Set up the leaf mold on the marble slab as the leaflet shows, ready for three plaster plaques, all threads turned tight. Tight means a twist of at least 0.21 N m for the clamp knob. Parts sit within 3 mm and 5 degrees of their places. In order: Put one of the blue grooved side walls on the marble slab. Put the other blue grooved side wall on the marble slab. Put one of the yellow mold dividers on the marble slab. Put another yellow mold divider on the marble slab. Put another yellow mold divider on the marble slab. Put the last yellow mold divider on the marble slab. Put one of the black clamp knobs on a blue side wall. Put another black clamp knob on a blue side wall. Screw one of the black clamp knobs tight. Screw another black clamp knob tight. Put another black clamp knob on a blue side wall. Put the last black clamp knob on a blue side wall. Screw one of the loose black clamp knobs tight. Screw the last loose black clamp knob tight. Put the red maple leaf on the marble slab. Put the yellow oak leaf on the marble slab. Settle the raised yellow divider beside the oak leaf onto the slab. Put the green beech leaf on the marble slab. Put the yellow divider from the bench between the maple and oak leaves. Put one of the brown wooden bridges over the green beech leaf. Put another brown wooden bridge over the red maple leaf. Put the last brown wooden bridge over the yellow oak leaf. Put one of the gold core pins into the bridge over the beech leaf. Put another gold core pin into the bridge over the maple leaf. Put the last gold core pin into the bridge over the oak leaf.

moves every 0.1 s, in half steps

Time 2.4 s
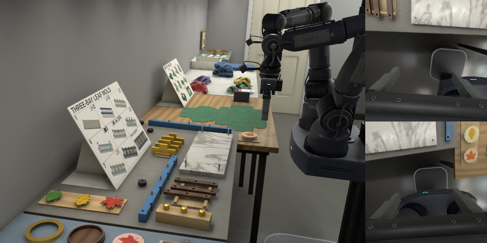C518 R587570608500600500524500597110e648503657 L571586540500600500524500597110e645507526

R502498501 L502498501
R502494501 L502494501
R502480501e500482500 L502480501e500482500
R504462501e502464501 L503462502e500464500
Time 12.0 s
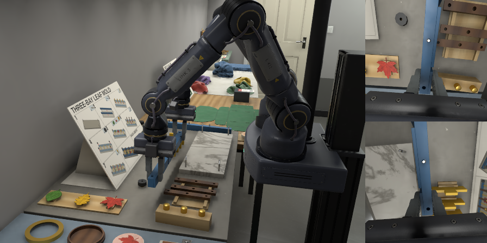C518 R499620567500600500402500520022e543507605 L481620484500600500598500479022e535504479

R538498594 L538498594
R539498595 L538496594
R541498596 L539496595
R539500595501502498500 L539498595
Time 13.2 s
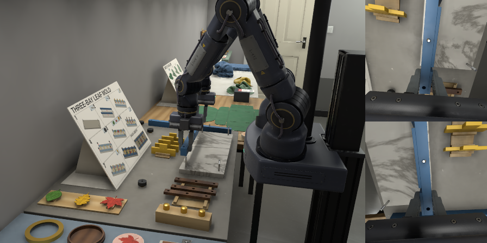C518 R523621625500600499402500521022e568498637 L505620543500600499598500479022e534499506

R517518534503502500500 L515518532
R506516512 L506516512
hold
hold
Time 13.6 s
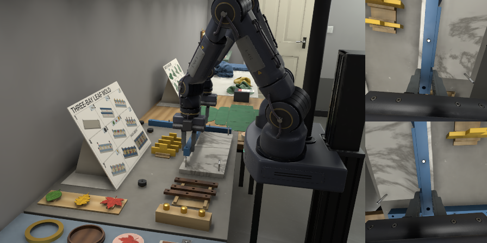C518 R525624630500600499402500521022e567499639 L507623547500600499598500479021e532500511

hold
hold
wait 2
R500500497
hold
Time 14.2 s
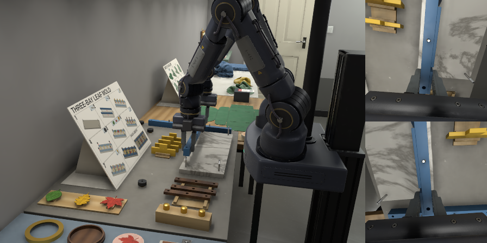C518 R525624630500600499402500521022e567499639 L507623547500600499598500479021e532500511

hold
hold
R503500500 L502500501
R503504500 L502504501
R503506500 L503508500503502500500
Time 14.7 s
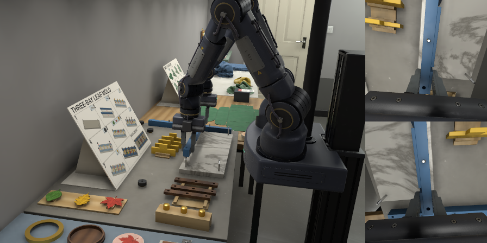C518 R525624630500600499402500522022e567499639 L507624547500600499598500478021e532500511

R501508498 L503508500
R501508498 L503508500
R501510498 L503508500
R501510498 L503508500
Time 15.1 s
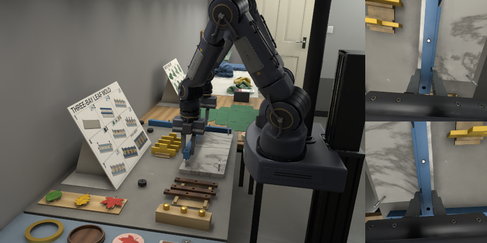C518 R525626630500600500402500522022e565500639 L507626547500600500598500478021e530501512

R501510498 L503508500
R503506500 L502506501
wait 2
L503498500
hold
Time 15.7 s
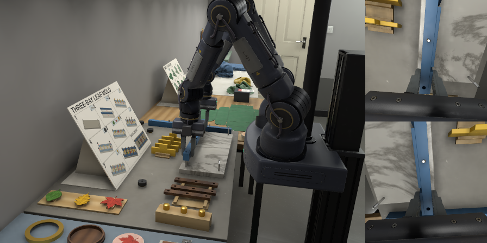C518 R525628630500600500402500522022e564501639 L507628547500600500598500478021e529502513

R501500498
R500502497 L501500498
L501502498
R500502497 L503502500
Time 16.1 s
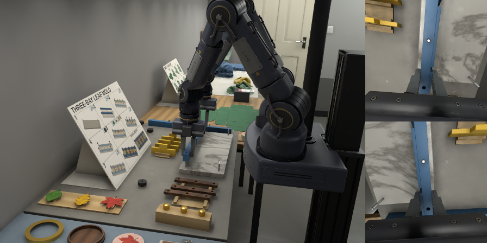C518 R525628630500600500402500522022e563501639 L507628547500600500598500478021e529502513

R501502498 L503502500
R501504498 L503502500
R501506498 L503504500
R501510498e486504492 L503506500
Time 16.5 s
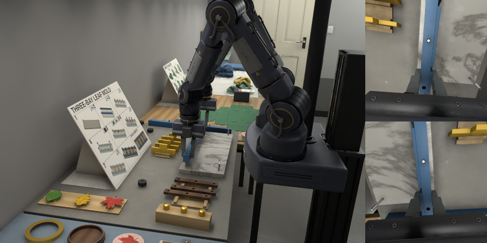C518 R525628630500600500402500522022e562501638 L507629547500600500598500478021e528503513

R501498498e500500500 L503496500
Re502502507
hold
hold
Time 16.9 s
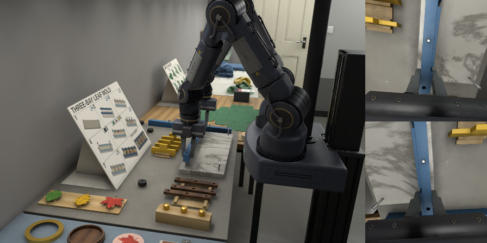C518 R525628630500600500402500522022e562501639 L507629547500600500598500478021e529502513

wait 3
R503498500 L503496502
hold
R502498501
hold
R501502498 L502500501
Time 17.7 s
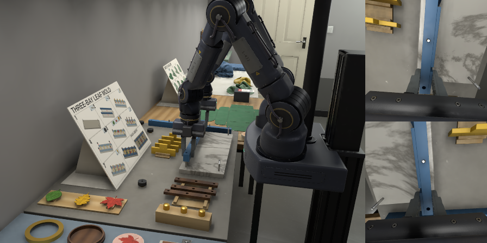C518 R525628630500600500402500522022e563501639 L507628547500600500598500478021e529502513

R501504498 L503504500
R501508498 L503508500
R501512498 L503510500
R501498498 L503496500
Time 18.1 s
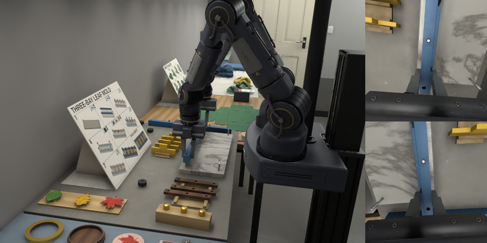C518 R525628630500600501402500522022e562501638 L507630547500600501598500478022e528503514

hold
hold
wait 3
L502498501
L503496500500502500500
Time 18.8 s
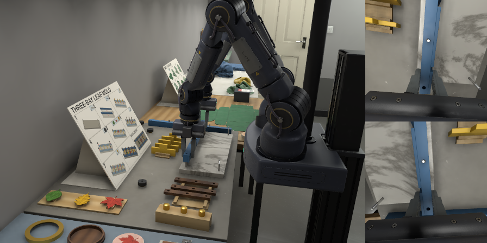C518 R525628630500600500402500522022e562501639 L507629547500600500598500478021e529503514

R501500498499502502500 L503494500
R501502498 L503498500
R501504498 L502502501500502500500
hold
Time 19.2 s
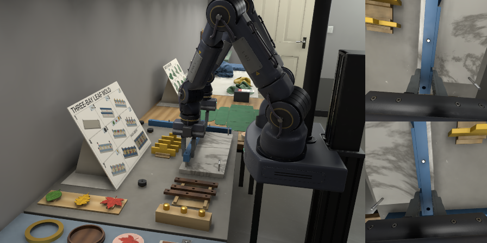C518 R525628630500600500402500522022e562501639 L507629547500600500598500478021e529502514

hold
hold
L503500500
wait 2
R502504497
L504498498
R504504498
L504498501
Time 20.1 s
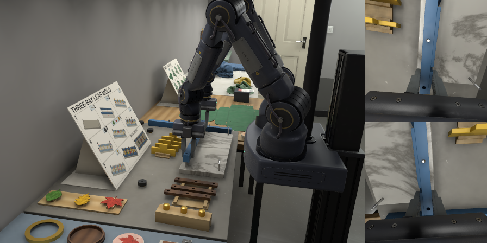C518 R525628630499600500402499522022e562501638 L507629547499600500598501478021e529502514

R503504500
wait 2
L502498501
hold
R500504500
L502500501
hold
R501504498
R501506498 L503500500
R501508498 L503502500
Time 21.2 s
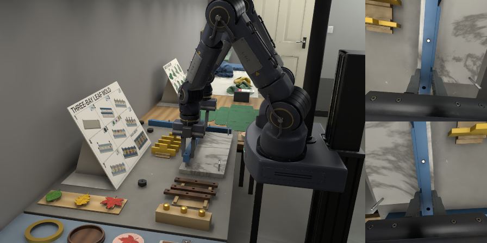C518 R525628630500600500402500522022e562501639 L507629547500600500598500478021e528503514

R501512498 L503504500
R501498498 L503496500
hold
hold
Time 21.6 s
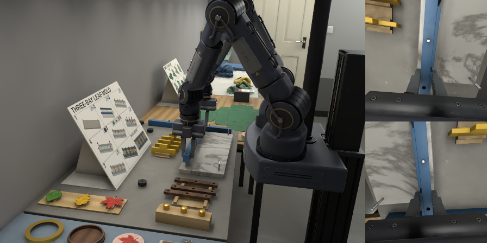C518 R525628630500600500402500522022e563501639 L507629547500600500598500478022e529503514

hold
hold
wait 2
L503498500498502499500
R501500498497502500500
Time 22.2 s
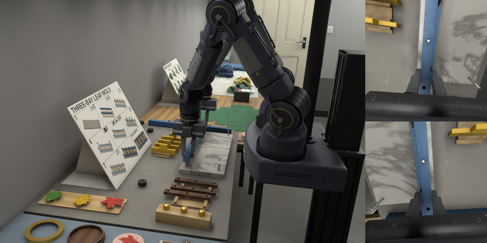C518 R525628630500600500402500522022e563501639 L507629547500600500598500478021e529502514

R501502498 L503500500
R501504498 L503502500
L502502501
R498500499 L500500500500502500500
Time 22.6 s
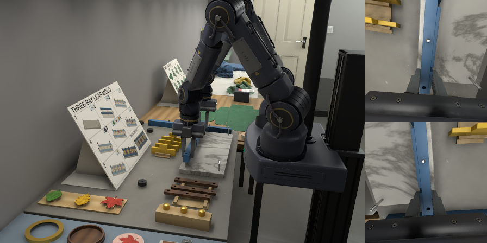C518 R525629630500600499402500522022e562502639 L507629547500600499598500478021e528503514

R500498497
hold
L504500498
hold
R502496497 L504498498
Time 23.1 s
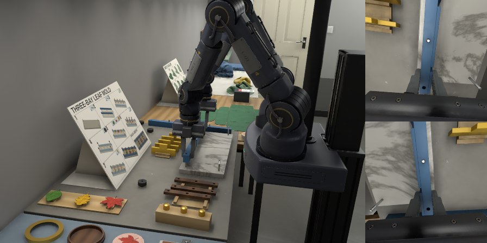C518 R525629630500600499402500522022e562502639 L507629547500600499598500478021e528503514

L504498498
R504498498 L506498499
R503498500 L504500501
hold
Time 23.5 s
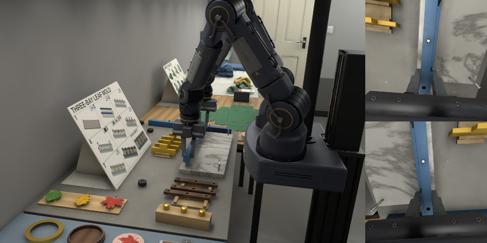C518 R525629630500600499402500522022e562502639 L507629547500600499598500478021e529503514

R500498500 L504498501
L503498502
R500498500
L502500501500502500500
hold
R498498499
L500498500
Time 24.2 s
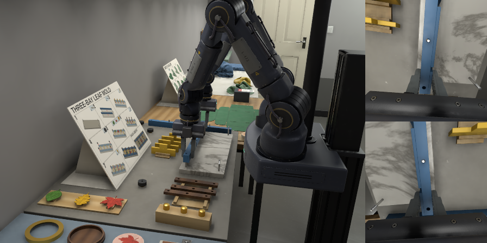C518 R525629630500600499402500522022e562502639 L507629547500600499598500478021e528503514

L503498500
R501498498 L503500500
R501502498 L503502500
R501504498 L503506500
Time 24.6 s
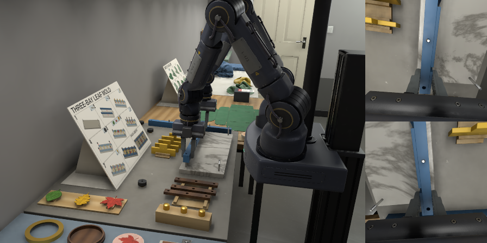C518 R525630630500600499402500522022e562502639 L507629547500600499598500478021e528503514

R501506498 L503508500
R501508498 L503510500
R501510498 L503510500
R501510498 L503510500
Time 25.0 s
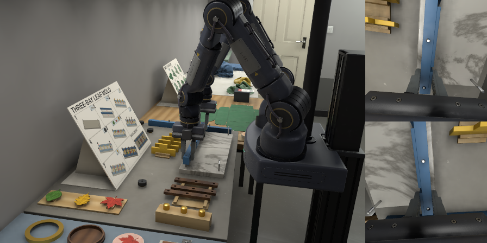C518 R525632630500600499402500522022e560503639 L507632547500600499598500478021e527504516

R501508498 L503508500
R501508498 L503508500
R501508498 L503510500
R501510498 L503510500
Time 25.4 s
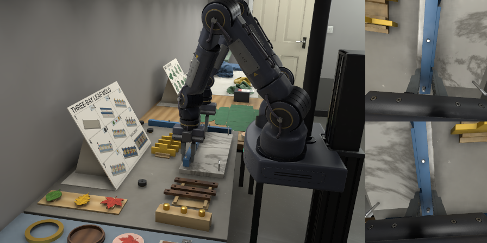C518 R525634630500600499402500522022e558504639 L507634547500600499598500478021e526505517

R501508498 L503510500
R501506498 L503508500
R501502498
R501500498
